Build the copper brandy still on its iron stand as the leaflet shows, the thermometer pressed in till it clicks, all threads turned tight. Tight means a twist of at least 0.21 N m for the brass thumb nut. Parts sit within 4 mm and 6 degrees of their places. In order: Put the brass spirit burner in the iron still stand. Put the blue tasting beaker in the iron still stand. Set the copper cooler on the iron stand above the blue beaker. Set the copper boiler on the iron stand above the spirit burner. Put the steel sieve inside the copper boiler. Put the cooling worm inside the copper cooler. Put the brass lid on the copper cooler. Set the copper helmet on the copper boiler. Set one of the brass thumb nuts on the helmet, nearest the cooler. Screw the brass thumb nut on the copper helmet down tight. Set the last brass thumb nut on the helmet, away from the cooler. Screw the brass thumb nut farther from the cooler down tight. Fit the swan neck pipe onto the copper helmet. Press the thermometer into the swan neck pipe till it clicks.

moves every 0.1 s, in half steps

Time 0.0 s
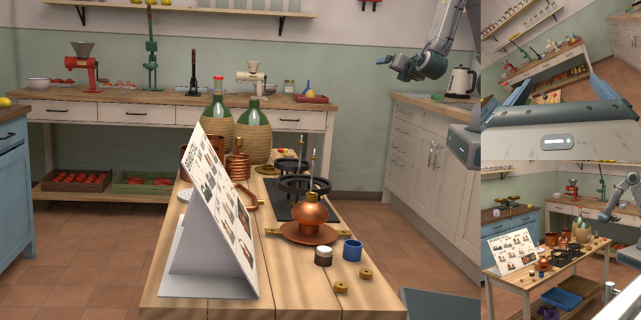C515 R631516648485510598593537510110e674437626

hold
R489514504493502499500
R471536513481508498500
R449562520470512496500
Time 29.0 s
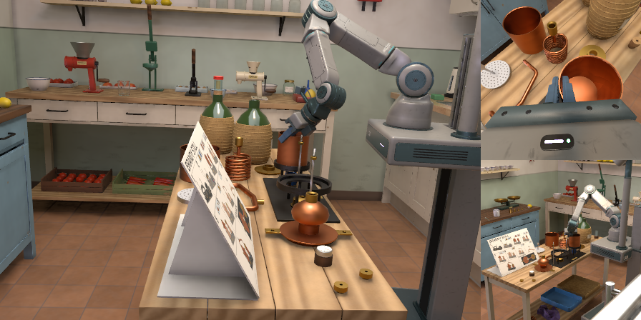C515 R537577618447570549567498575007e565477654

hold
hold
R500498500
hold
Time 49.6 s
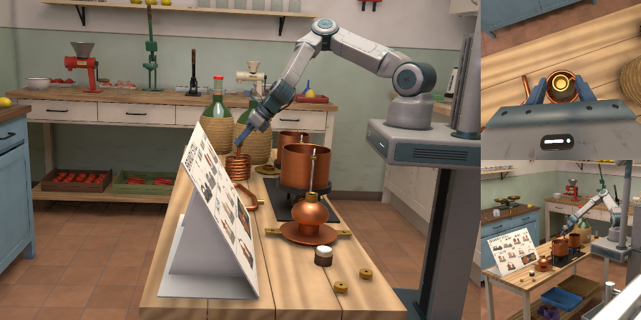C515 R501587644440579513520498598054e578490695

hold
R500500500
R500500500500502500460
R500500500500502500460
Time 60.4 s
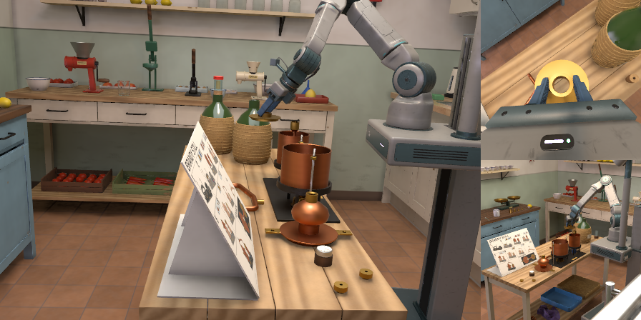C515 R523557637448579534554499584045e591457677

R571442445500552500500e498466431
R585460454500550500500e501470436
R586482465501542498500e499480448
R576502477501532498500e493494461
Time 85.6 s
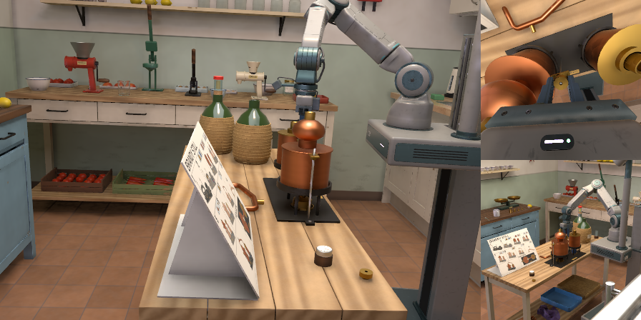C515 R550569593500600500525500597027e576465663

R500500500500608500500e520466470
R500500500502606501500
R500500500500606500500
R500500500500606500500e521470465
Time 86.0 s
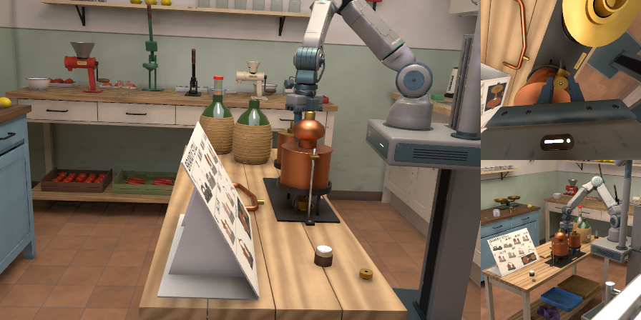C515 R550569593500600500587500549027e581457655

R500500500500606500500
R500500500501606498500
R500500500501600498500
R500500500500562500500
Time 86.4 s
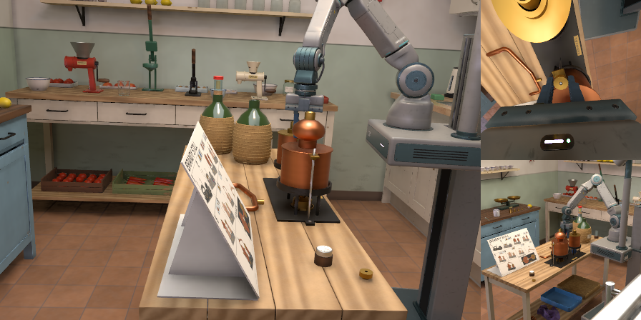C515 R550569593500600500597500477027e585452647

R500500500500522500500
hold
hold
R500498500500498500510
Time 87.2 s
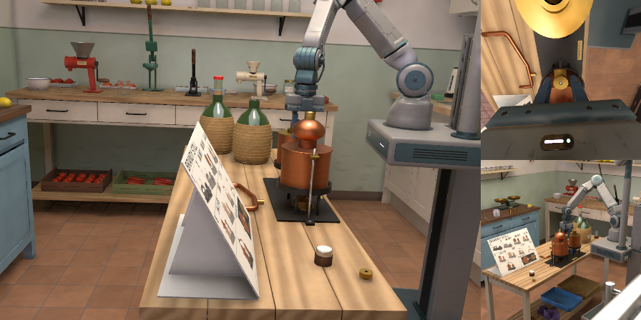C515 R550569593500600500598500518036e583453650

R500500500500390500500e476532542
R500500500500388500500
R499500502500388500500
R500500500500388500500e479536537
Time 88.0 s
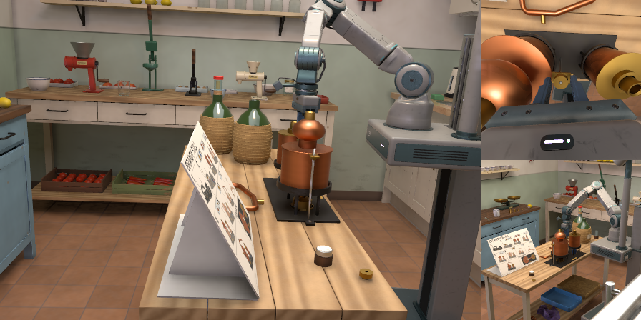C515 R550569593500600501471499596036e574469666

R500500500500388500500
R500500500500388500500e483542527
R500500500500388500500
R500500500498390499500
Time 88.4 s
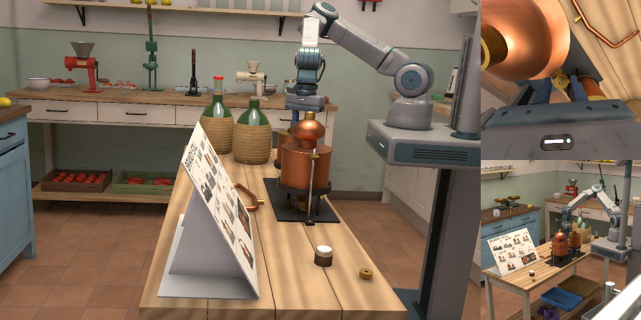C515 R550569593499600501409499542036e570477671

R500500500500388500500e486538520
R500500500500388500500
R500500500500388500500e487538515
R500500500500388500500
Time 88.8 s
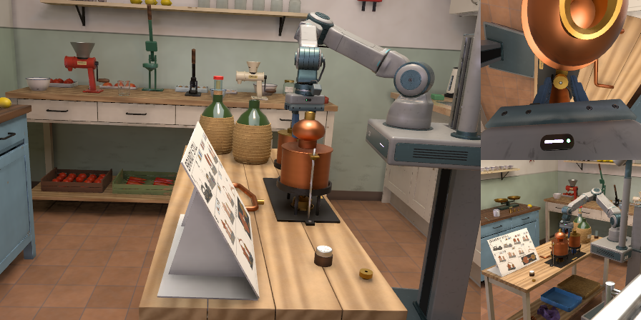C515 R550569593500600500408500460036e568486675

R500500500500388500500e490536510
R500500500500388500500
R500500500500388500500e491534508
R500500500500388500500
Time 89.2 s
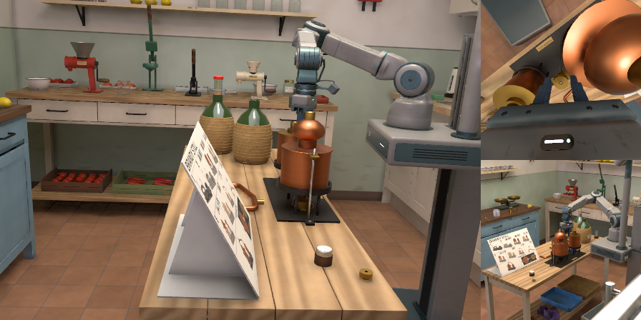C515 R550569592500600500469500405036e566493677

R500500500500388500500e492532506
R500500500500388500500
R500500500502388501500e493526502
R500500500502388501500
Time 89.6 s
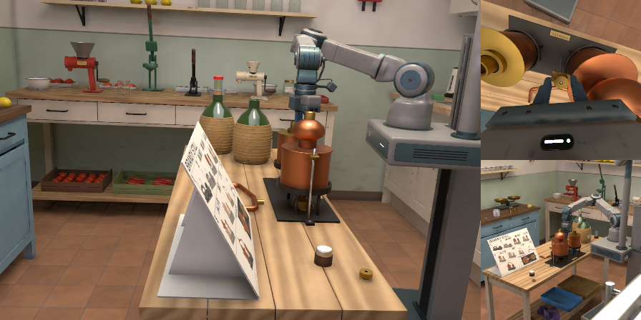C515 R550569592500600501550501413036e564499678

R501500498500396500500e495524503
R500500500500434500500
hold
R500500500500496500500
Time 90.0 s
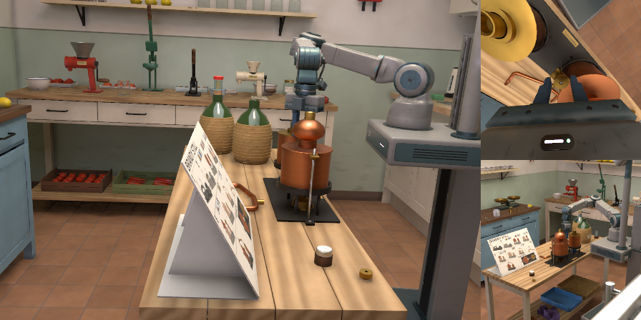C515 R550569592500600500580500440036e563502679

hold
hold
R502500501501502498486
R502502501503510500500
R500502500502548501500e501492498
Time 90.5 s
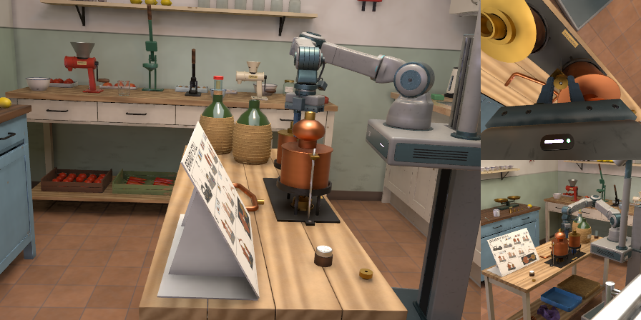C515 R550569592500600501578501437026e563502678

R500500500500588500500
R500500500500608500500e506476499
R500500500500612500500
R500500500499612502500e507474498
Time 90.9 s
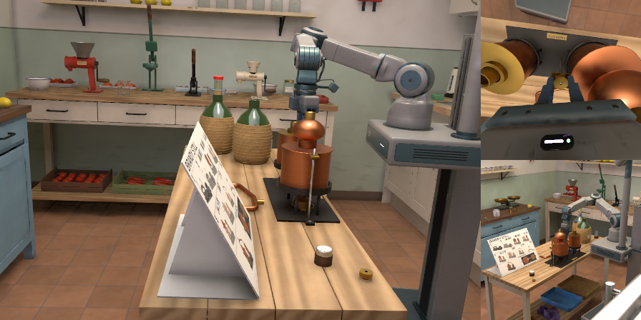C515 R550569592500600501516501401026e564497678

R500500500500612500500
R500500500500612500500e508470494
R499500502500612500500
R499500502500612500500e509470492
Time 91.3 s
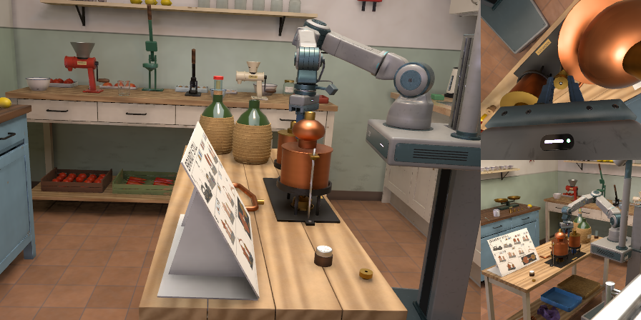C515 R550569592500600500437501422025e566490676

R500500500502614501500
R500500500502614501500e509468489
R502500501500612500500
R502500501500612500500
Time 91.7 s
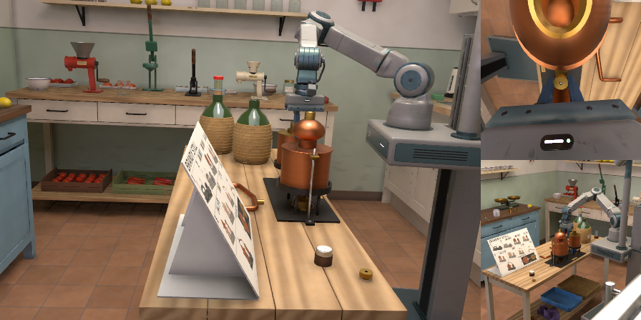C515 R550569592500600500400500496025e568484674

R502500501500612500500e512462482
R502500501500612500500
R502500501500612500500e514464480
R502500501501612498500
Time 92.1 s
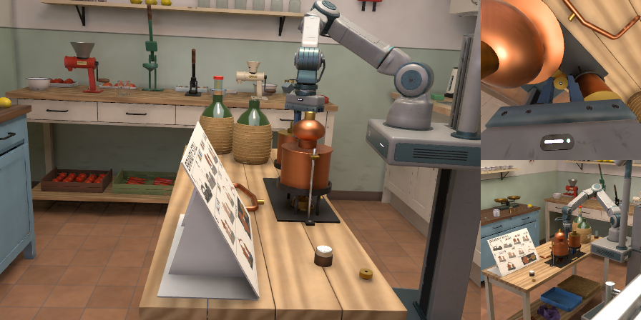C515 R550569592499600500430500572025e571475670

R502500501501612498500
R502500501500612500500e517462473
R502500501500612500500
R502500501501612498500
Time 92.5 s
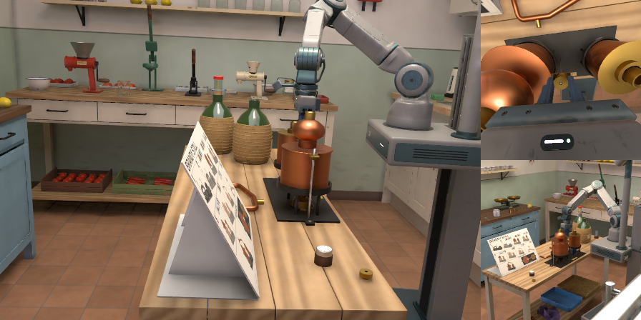C515 R550569593500600500507500600025e575467664

R502500501501612498500e518464466
R500500500501612498500
R500500500501614498500
R500500500503614500500e522468461
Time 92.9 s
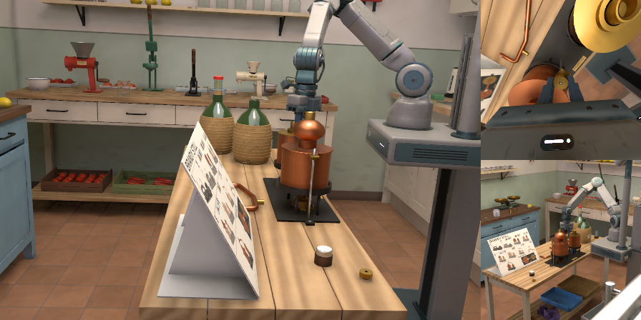C515 R550569593500600500580500560025e580458656

R500500500503612500500
R500500500500612500500
R500500500500604500500
R500500500502566501500
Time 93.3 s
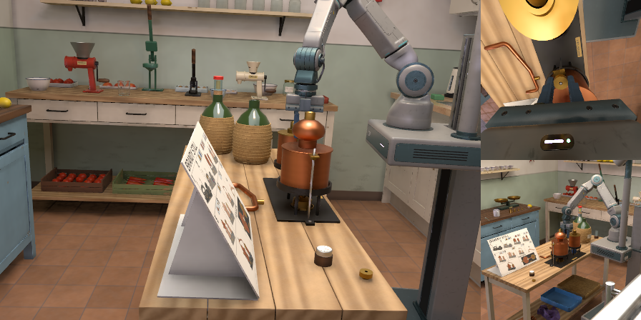C515 R550569593500600500598500483025e585452648

hold
hold
R500500500500500500500
R500500500500500500511
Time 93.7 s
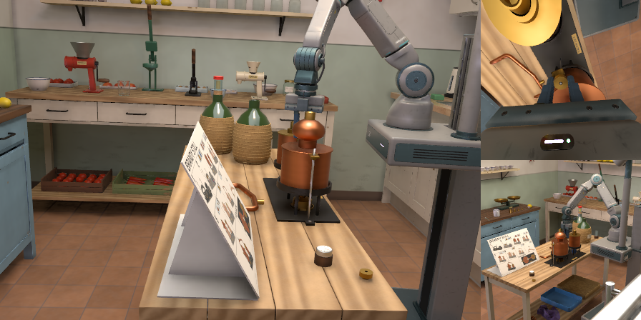C515 R550569593500600501596501472025e585451647

hold
R500500500500490500500
R500500500498452499500e485516524
R500500500498412499500
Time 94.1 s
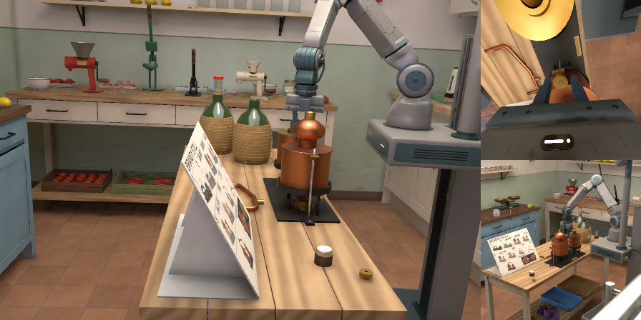C515 R550569592500600500600500497036e584453649

R497500503500392500500
R500498500500390500500e477532541
R501498498500390500500
R500500503500388500500
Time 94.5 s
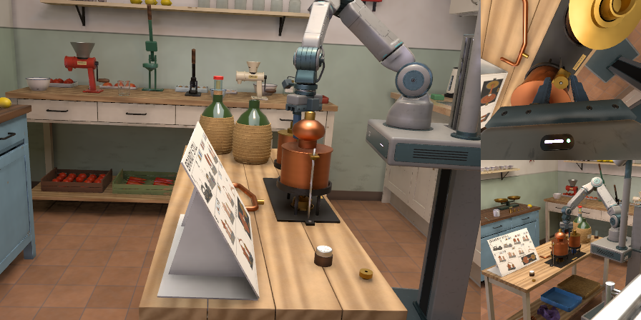C515 R550569593500600501570499572036e579459657

R502500501499388502500e479536537
R500500500499388502500
R500500500500390500500
R500500500500390500500e479542529
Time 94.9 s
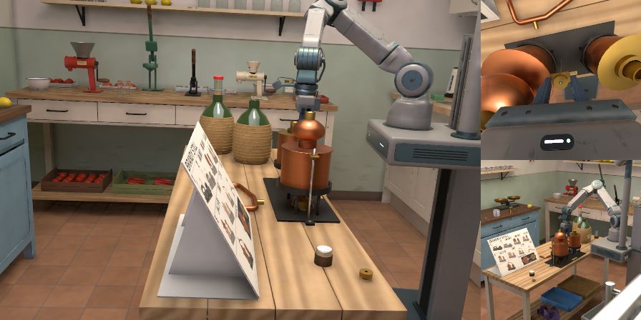C515 R550569593500600501494499600036e575467664

R500500500500388500500
R500502500500388500500
R500502500500390500500e484542523
R500500500500390500500
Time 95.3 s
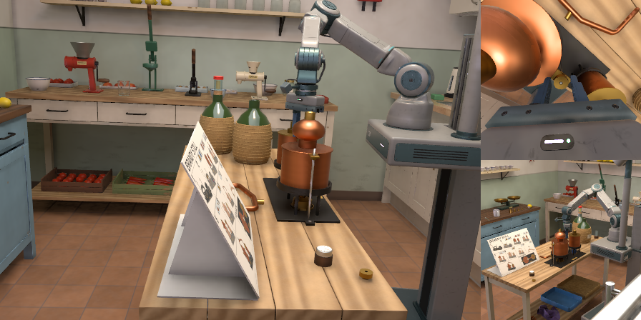C515 R550569593500600501422499562036e571476670

R500498500500388500500e485540521
R500500500500388500500
R500502500500388500500
R500500500500388500500e489536514
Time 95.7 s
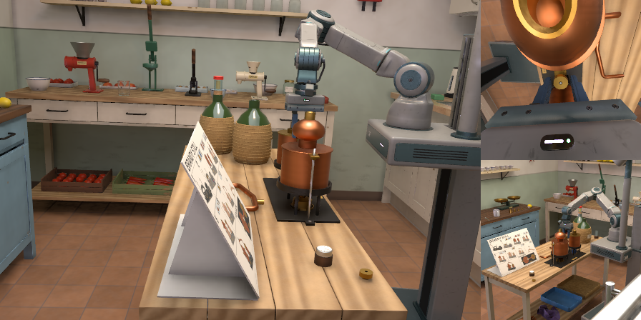C515 R550569593500600500401500483036e568484674

R502500501500388500500
R500500500500390500500e490536512
R500500500500390500500
R500500500500388500500e491534508
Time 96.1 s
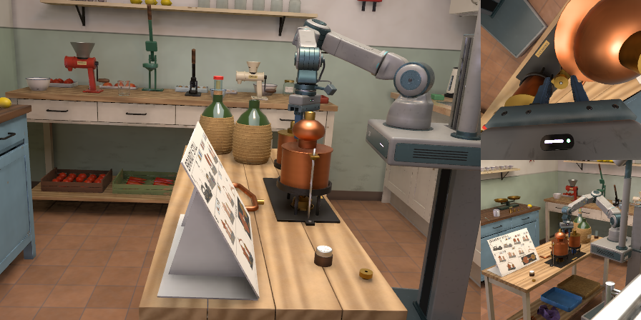C515 R550569593500600500447500416036e566491677

R500500500500388500500
R500500500500388500500e492532506
R500500500500388500500
R500500500500388500500e493528502
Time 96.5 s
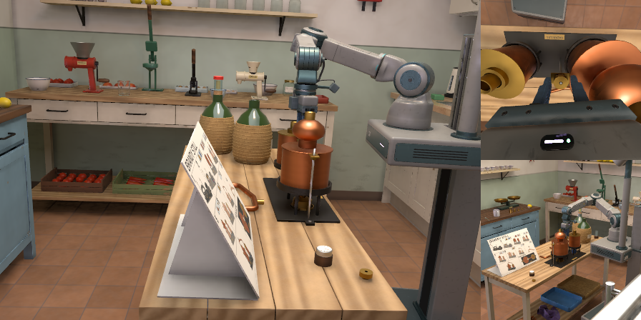C515 R550569592500600500528500404036e564498678

R500500500502388501500
R500500500500388500500e493530502
R500500500500388500500
R499502502500396500500e496522502
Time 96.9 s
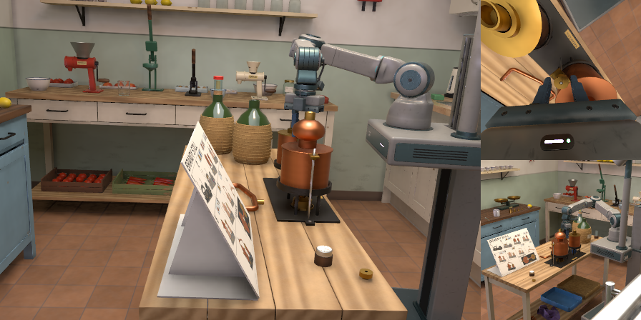C515 R550570593500600500590500456036e563504679

R500500500500436500500
R501500498500478500500
hold
hold
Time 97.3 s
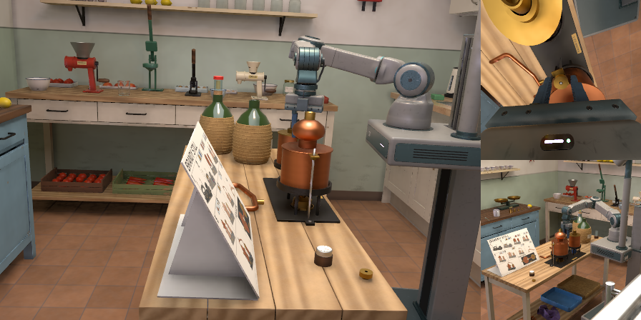C515 R550570592500600501596500474036e563505679

R499498502500500500485
R499498502502508501500
R499498502502546501500e501490498
R499498502500588500500
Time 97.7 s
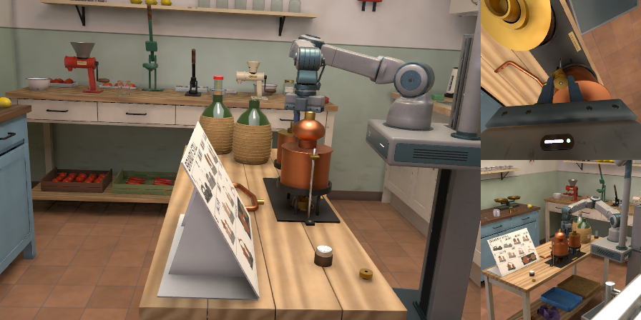C515 R550570592500600501588500452025e563504679

R500498500500608500500e504478498
R500498500500610500500
R500498500500610500500e506476499
R500498500500610500500
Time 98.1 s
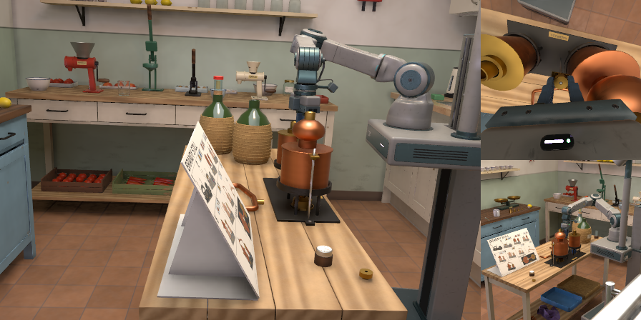C515 R550570592500600501524501403025e564499678

R500498500500610500500e507472495
R500498500500610500500
R500498500500610500500e507474495
R500498500502610501500
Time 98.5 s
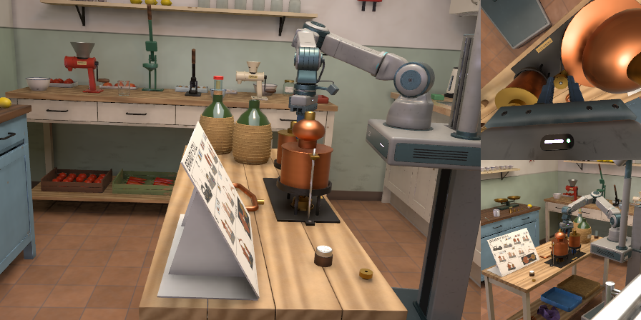C515 R550570592500600500445500416025e565493677

R500498500500610500500e509470492
R500498500500610500500
R502498501500612500500e510466488
R502498501502612501500
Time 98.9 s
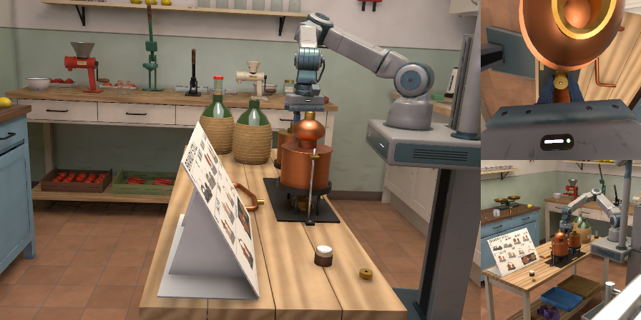C515 R550570592500600500401500484025e568486675

R502498501500610500500e510466485
R502498501500610500500
R500498500500610500500e511466483
R500498500500610500500
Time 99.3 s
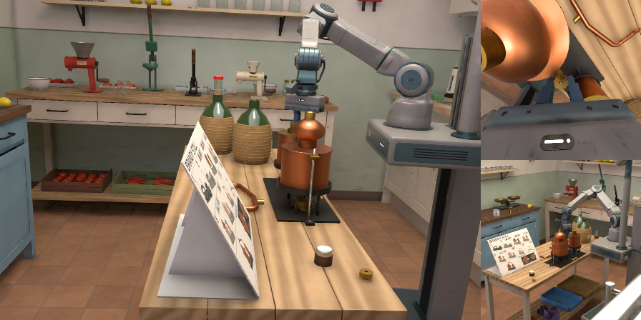C515 R550570593500600500421500562025e570479672

R500498500500610500500
R500498500500610500500e516462477
R500498500501610498500
R500498500501610498500
